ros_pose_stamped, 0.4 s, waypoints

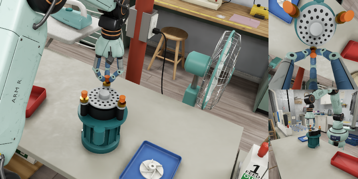R 476 -171 232, 0 0 -100, 39 92 0, 15, tips 0 -15 147, 14 8 147, -14 8 147. Base. Camera -286 -227 733, 82 -4 -58, 4 -99 13
pose: {position: {x: 0.4765, y: -0.1709, z: 0.2322}, orientation: {x: 0.197, y: 0.980, z: -0.001, w: 0.002}}
gripper: {position: 0.0153}
thumb: {thumb_x: 0.0000, thumb_y: -0.0155, thumb_z: 0.1474}
index: {index_x: 0.0136, index_y: 0.0079, index_z: 0.1473}
middle: {middle_x: -0.0137, middle_y: 0.0079, middle_z: 0.1473}
base: {forward: 0.0000, left: 0.0000, turn_left: 0.000}

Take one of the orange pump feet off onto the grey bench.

pose: {position: {x: 0.4765, y: -0.1709, z: 0.2382}, orientation: {x: 0.203, y: 0.979, z: -0.001, w: 0.004}}
gripper: {position: 0.0003}
thumb: {thumb_x: 0.0000, thumb_y: -0.0019, thumb_z: 0.1398}
index: {index_x: -0.0049, index_y: -0.0030, index_z: 0.1361}
middle: {middle_x: 0.0049, middle_y: -0.0031, middle_z: 0.1361}
base: {forward: -0.0002, left: -0.0001, turn_left: 0.000}
